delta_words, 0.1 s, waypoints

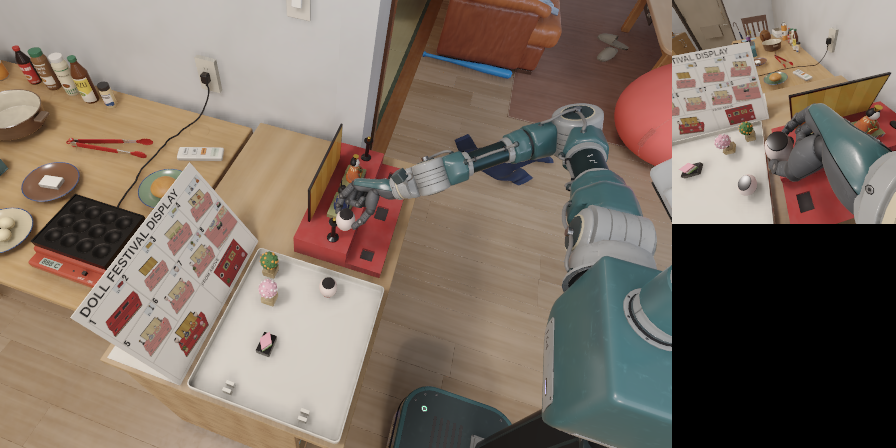R 68 806 611, -50 74 -44, -66 0 75, 27, tips 15 17 124, 16 74 125, 6 44 63, -10 41 57, -22 41 52. Base. Camera 1004, 4 81 59, 100 -5 0

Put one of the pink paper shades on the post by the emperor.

R left 20 up 9 away 21 tipleft 1 close 15t500510499i500491499m500500500r501500501l500500499 B500500500
